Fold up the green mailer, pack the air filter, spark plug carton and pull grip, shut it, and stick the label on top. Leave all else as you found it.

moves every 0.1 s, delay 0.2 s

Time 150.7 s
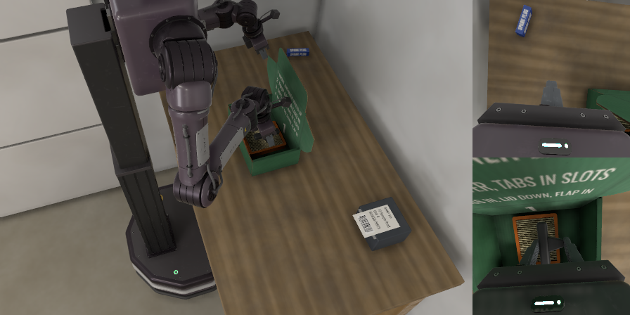C555 R528793471524597508533500406049e477726385 L526776552532594510531500405000e423730522

R499507500
hold
hold
hold
hold
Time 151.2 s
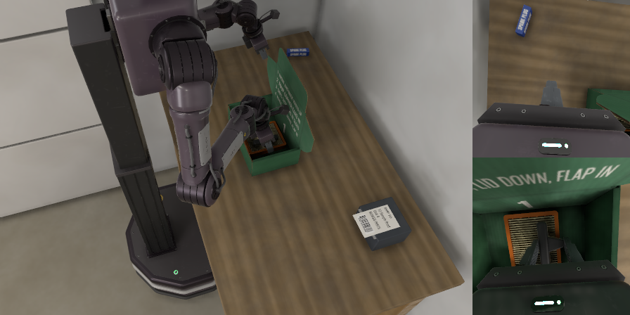C555 R528800471525596508533500406049e479726386 L526776552532594510531500405000e423730522

hold
hold
hold
hold
hold
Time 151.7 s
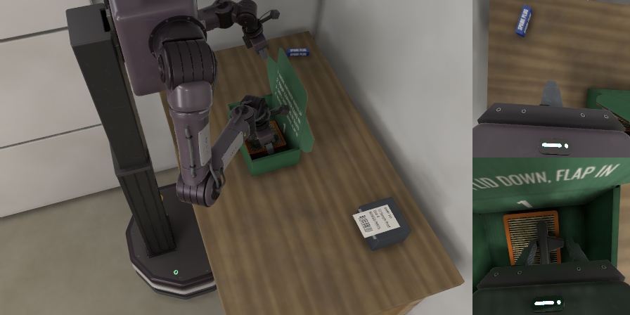C555 R528801471525596508533500406060e479726386 L526776552532594510531500405000e423730522

hold
hold
hold
hold
hold
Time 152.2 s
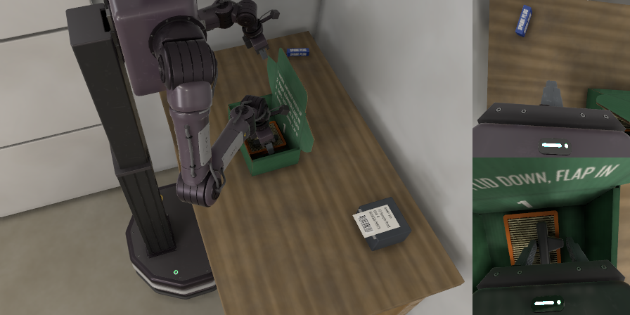C555 R528801471525596508533500406060e479726386 L526776551532594510531500405000e423730522

hold
hold
hold
hold
hold
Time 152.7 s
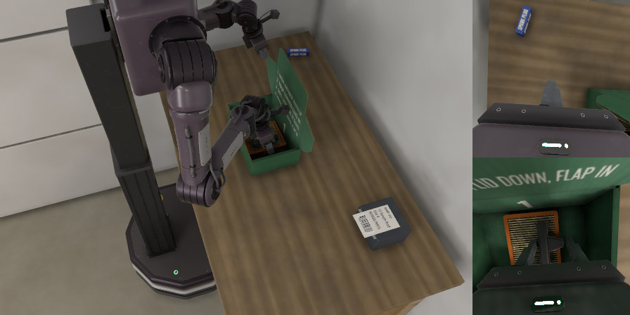C555 R528801471525596508533500406060e479726386 L526776551532594510531500405000e423730522

hold
hold
hold
hold
hold
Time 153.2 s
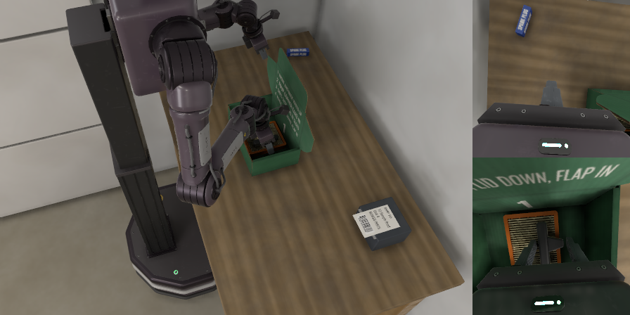C555 R528801471525596508533500406060e479726386 L526776551532594510531500405000e423730522

hold
hold
hold
hold
hold
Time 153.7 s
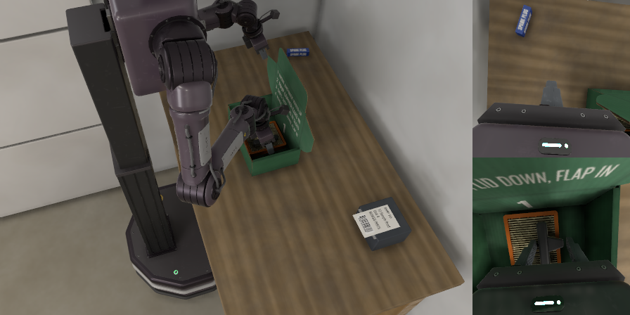C555 R528801471525596508533500406060e479726386 L526776552532594510531500405000e423730522

hold
hold
hold
hold
hold
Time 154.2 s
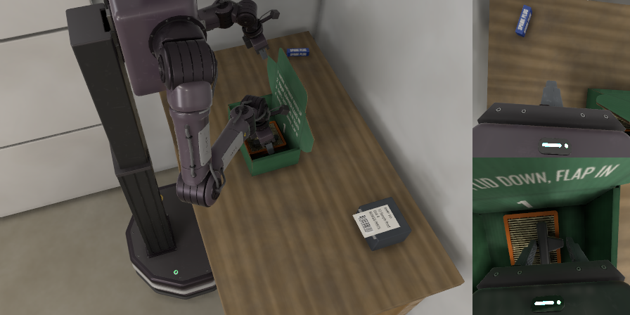C555 R528801471525596508533500406060e479726386 L526776552532594510531500405000e423730522

hold
hold
hold
hold
hold
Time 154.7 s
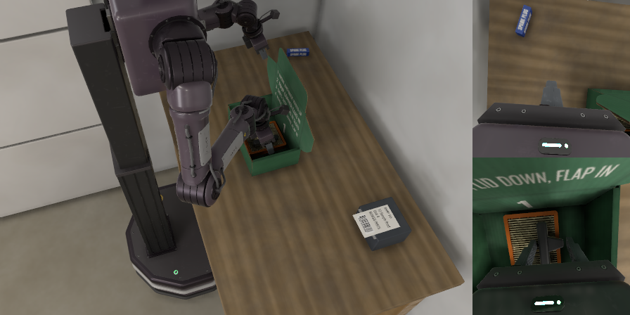C555 R528801471525596508533500406060e479726386 L526776552532594510531500405000e423730522

hold
hold
R499491500 L514505515500503498510
R499483500 L528511530501506497521
R500480500 L534514535501508496500
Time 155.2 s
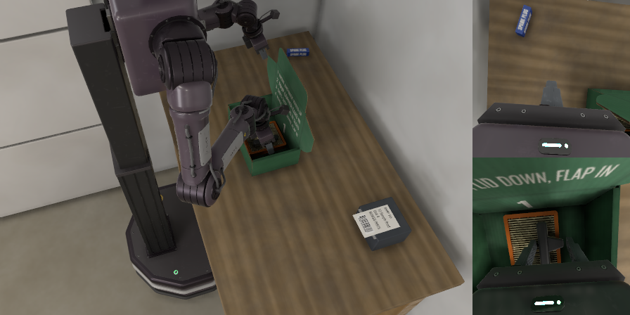C555 R528801471525596508533500406060e479726386 L526776551532594510531500405000e423730522

R500481500 L534514535501508496531
R499481499 L533513535501507496500
R498480499 L532512535501507496537
R498480499 L532512534501507496500
R499481500 L532512535501507496519
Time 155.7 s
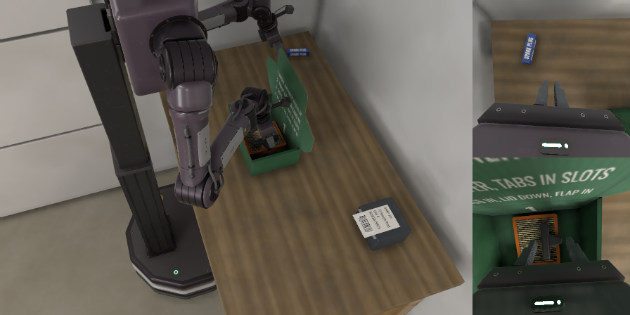C555 R528791471525596508533500406060e478726384 L543784570539592507518499402019e442732529

R499481500 L532512535501507496500
R499482500 L530511532501507496500
R499489499 L518506520
R499496499
L498499499
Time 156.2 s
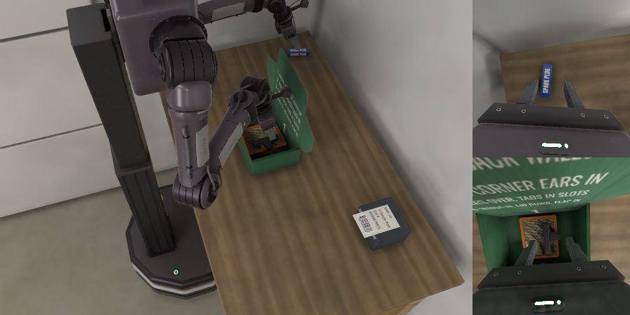C555 R528780471525596508533500406060e477726384 L561791589546589502505499400052e461726545

hold
hold
hold
L500499500
hold
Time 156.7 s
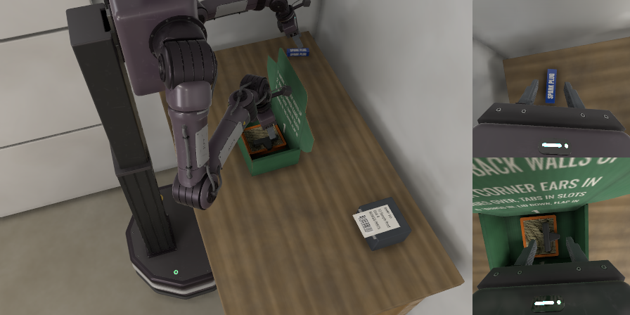C555 R527779471525596508533500406060e477726384 L563792590547588502504500400052e462725547

hold
hold
hold
hold
L500516499500499499497
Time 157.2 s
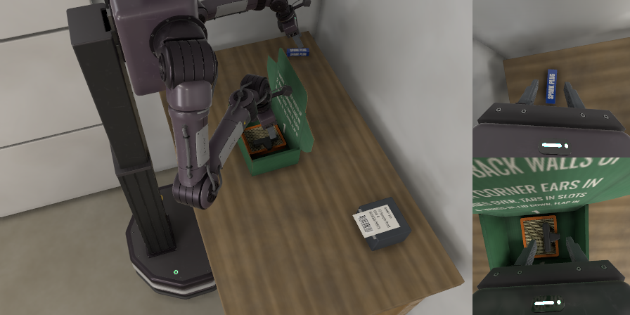C555 R528779471525596508533500406060e477726384 L563792591547589502504500400052e462725547

L500532498500498499500
L499532499
L500523500501499500500
L499512499
L499503498
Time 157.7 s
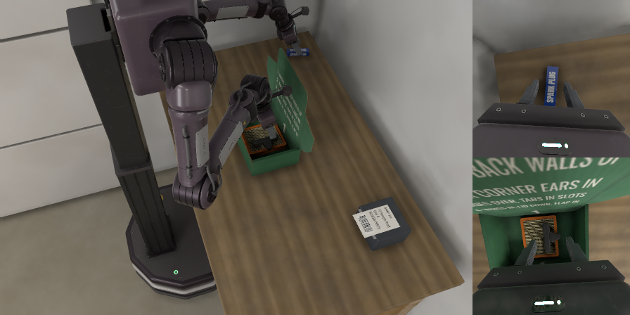C555 R528779471525596508533500406060e477726384 L563802590547588502506500400049e464724548

hold
L499499499500500500497
hold
L499499500500500500497
hold
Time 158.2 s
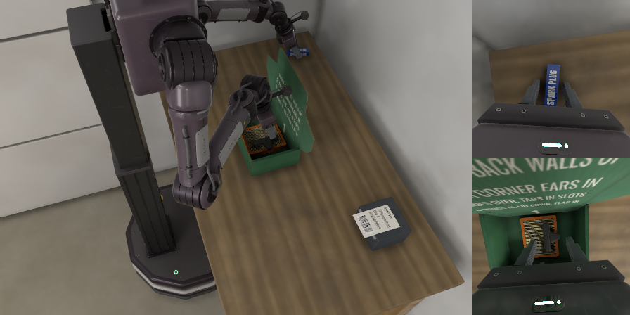C555 R528779471525596508533500406060e477726384 L563806590547588503506500400046e465724548

L499498499500500500497
hold
L499499498500500500497
hold
L499499499500500500497
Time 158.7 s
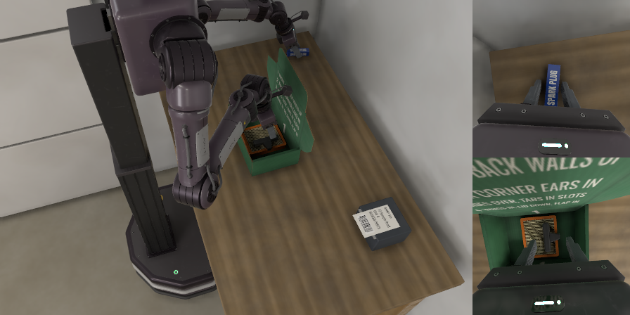C555 R528779471525596508533500406060e477726384 L563806590547588503506500400040e465724548

hold
L499499500500500499497
hold
L499499499500500500497
hold
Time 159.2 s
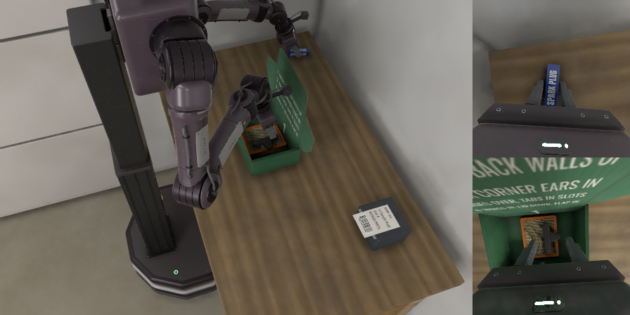C555 R528779471525596508533500406060e477726384 L563806590547588503506500400031e465724548

L500498499500500500497
L499499499
L499499499500500500497
hold
L499499499501500500497
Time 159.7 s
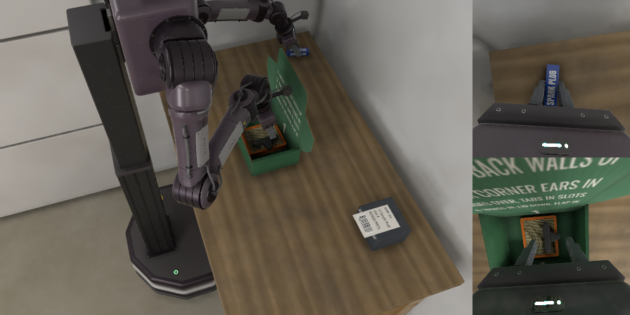C555 R528779471525596508533500406060e477726384 L563806590547588503506500400025e465724548

hold
L499499499500500500500
hold
L499499499
hold
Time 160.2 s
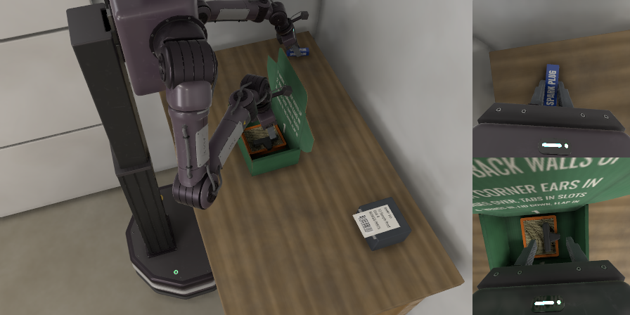C555 R528779471525596508533500406060e477726384 L563806590547588503506500400024e465724548

hold
hold
hold
hold
L499498498
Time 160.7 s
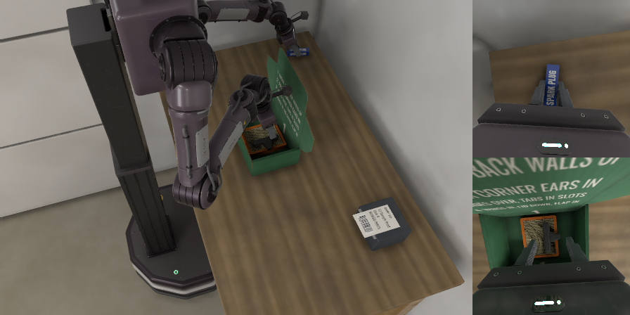C555 R528779471525596508533500406060e477726384 L563806590547588503506500400024e465724548

hold
hold
hold
hold
hold
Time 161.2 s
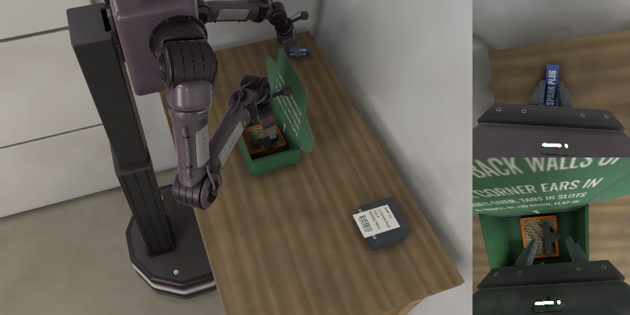C555 R528779471525596508533500406060e477726384 L563806590547588503506500400024e465724548

hold
hold
L499486499
L498473498
L491469494500497500500
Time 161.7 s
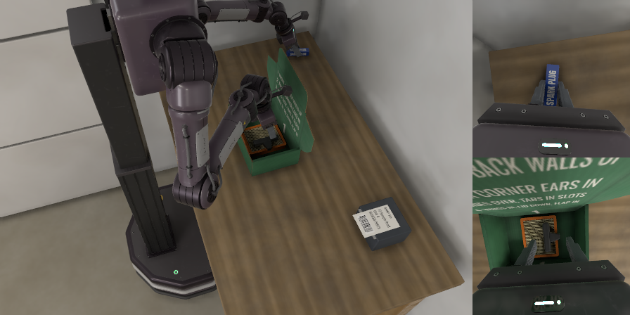C555 R528779471525596508533500406060e477726384 L563805590547588503506500400024e465724548

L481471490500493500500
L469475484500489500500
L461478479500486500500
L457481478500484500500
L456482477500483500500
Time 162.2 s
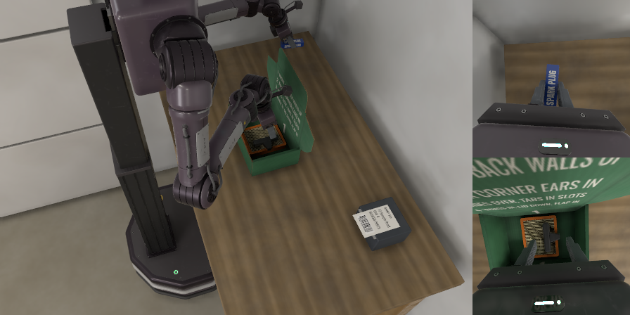C555 R528779471525597508533500406060e477726384 L553790585546588509519501402024e452730540

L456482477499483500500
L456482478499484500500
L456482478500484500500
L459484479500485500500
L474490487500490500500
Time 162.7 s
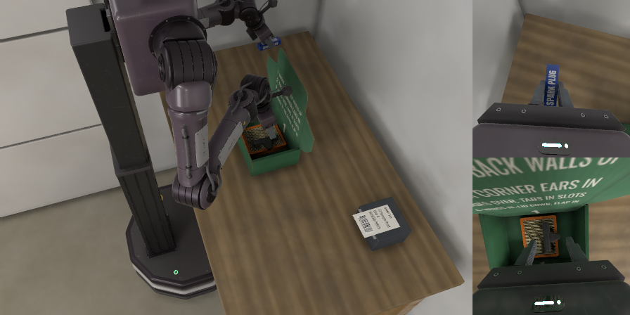C555 R528779471525596508533500406060e477726384 L529780573541588523548500412024e426731526

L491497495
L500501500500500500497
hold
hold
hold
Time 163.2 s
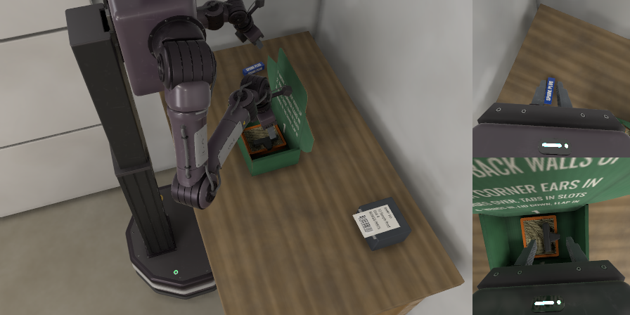C555 R528779471525596508533500406060e477726384 L521777568539588527558500419021e413727527

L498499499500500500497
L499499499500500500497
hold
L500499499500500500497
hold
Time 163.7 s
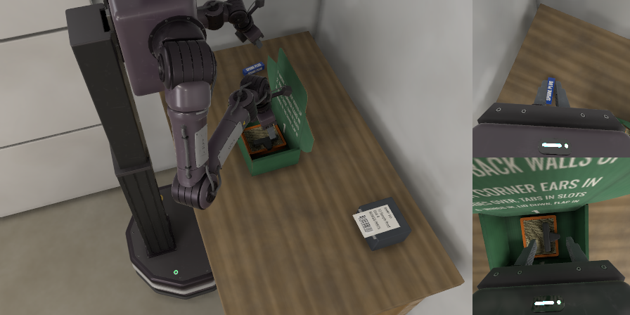C555 R528779471525596508533500406060e477726384 L521776568538588527558500419015e413727527

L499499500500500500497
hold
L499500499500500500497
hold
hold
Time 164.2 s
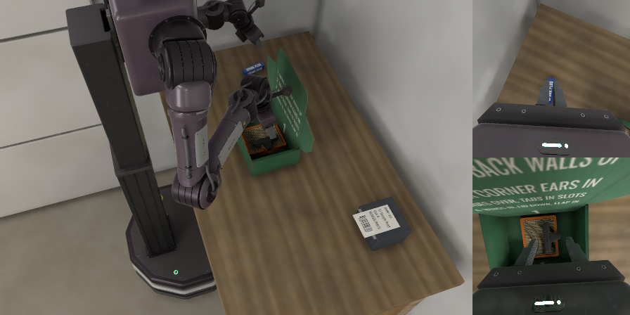C555 R528779471525596508533500406060e477726384 L521776568538588527558500419007e413727527

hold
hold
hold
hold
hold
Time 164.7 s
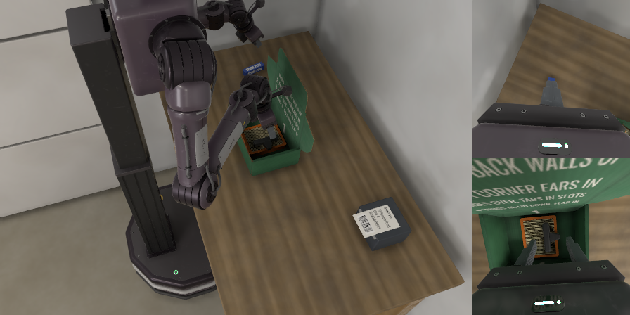C555 R528779471525596508533500406060e477726384 L521777568538588527558500419000e413727527

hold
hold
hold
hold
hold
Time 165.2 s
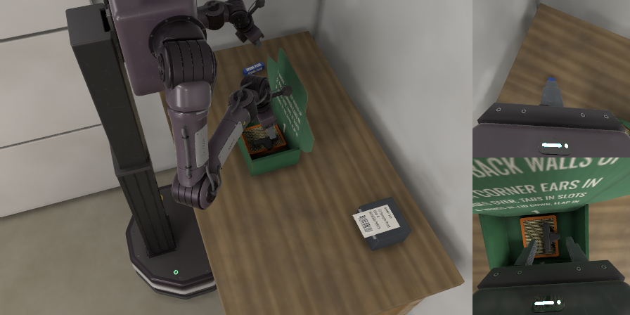C555 R528779471525596508533500406060e477726384 L521777568538588527558500419000e413727527

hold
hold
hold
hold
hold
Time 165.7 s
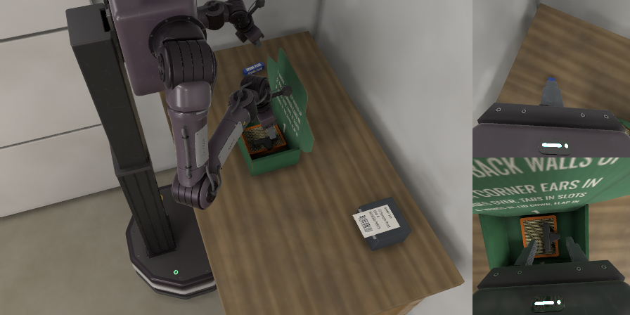C555 R528779471525596508533500406060e477726384 L521777568538588527558500419000e413727527

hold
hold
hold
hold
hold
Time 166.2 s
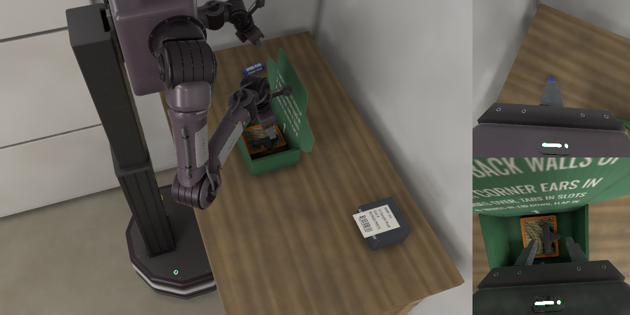C555 R528779471525596508533500406060e477726384 L521777568538588527558500419000e413727527

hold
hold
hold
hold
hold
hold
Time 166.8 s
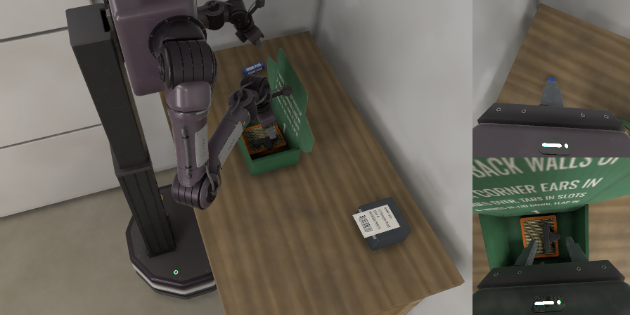C555 R528779471525596508533500406060e477726384 L521777568538588527558500419000e413727527

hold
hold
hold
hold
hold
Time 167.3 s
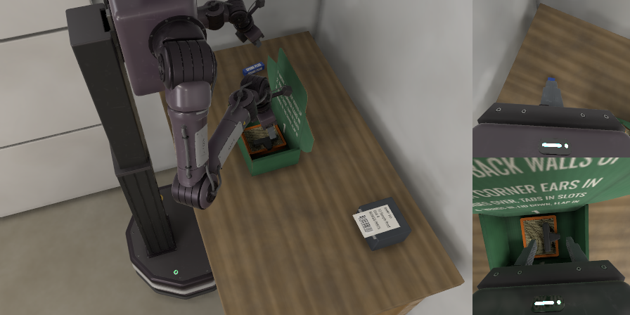C555 R528779471525596508533500406060e477726384 L521777568538588527558500419000e413727527

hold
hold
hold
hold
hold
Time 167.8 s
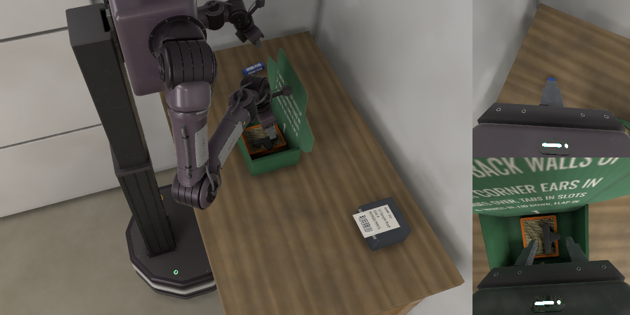C555 R528779471525596508533500406060e477726384 L521777568538588527558500419000e413727527

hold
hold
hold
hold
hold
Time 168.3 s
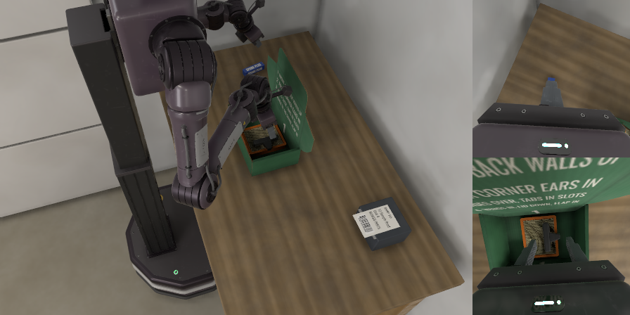C555 R528779471525596508533500406060e477726384 L521777568538588527558500419000e413727527

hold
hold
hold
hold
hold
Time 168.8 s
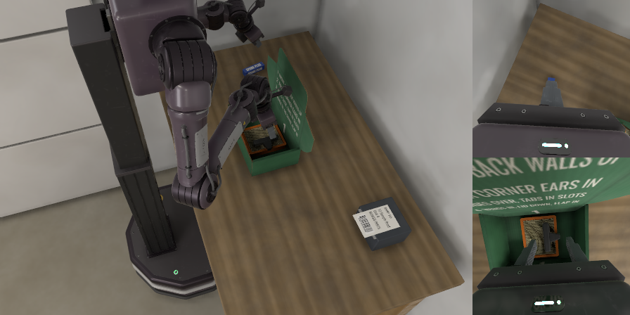C555 R528779471525596508533500406060e477726384 L521777568538588527558500419000e413727527

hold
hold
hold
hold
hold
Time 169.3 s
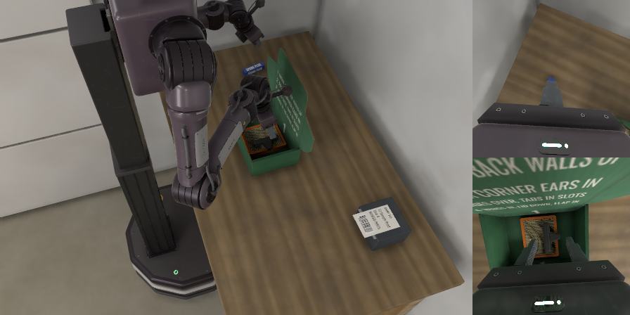C555 R528779471525596508533500406060e477726384 L521777568538588527558500419000e413727527

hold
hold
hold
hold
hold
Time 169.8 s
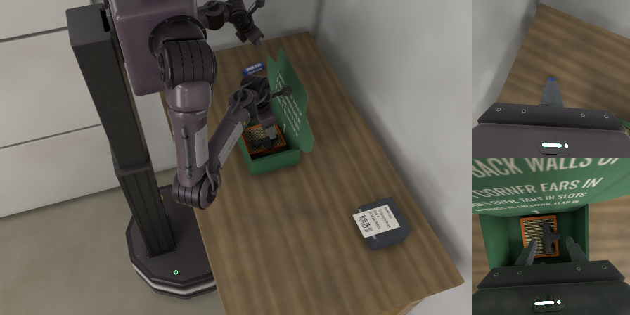C555 R528779471525596508533500406060e477726384 L521777568538588527558500419000e413727527

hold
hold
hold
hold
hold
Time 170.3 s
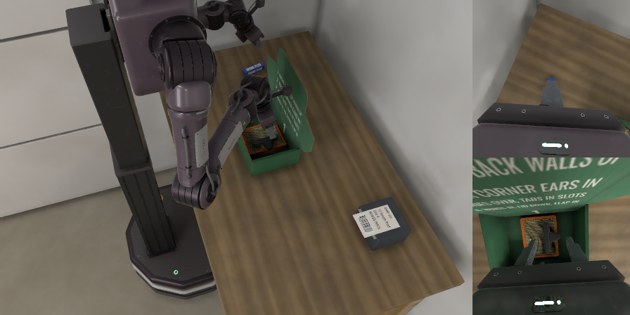C555 R528779471525596508533500406060e477726384 L521777568538588527558500419000e413727527

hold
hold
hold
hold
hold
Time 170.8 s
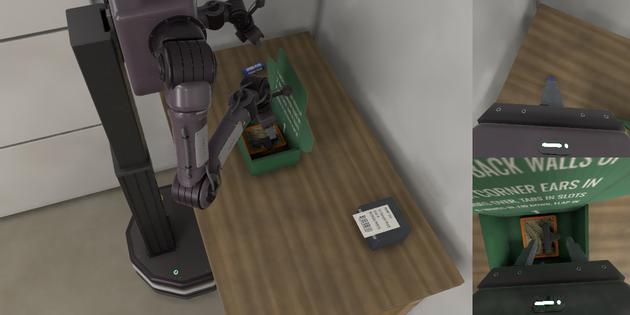C555 R528779471525596508533500406060e477726384 L521777568538588527558500419000e413727527

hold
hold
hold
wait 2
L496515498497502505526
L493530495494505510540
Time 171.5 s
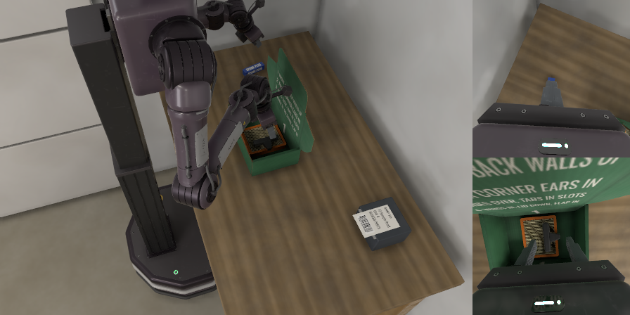C555 R528779471525596508533500406060e477726384 L521777568538588527558500419000e413727527

L492535494492506512540
L492533494492505512540
L494520495495503507540
L497505498499501502540
L498499499500500500530
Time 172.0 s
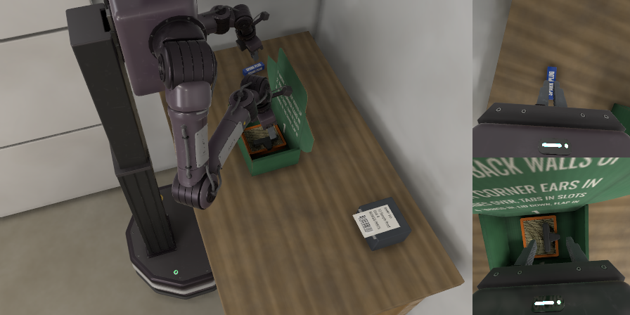C555 R528779471525596508533500406060e477726384 L518791566525596515552500414008e422730521

hold
hold
hold
hold
hold
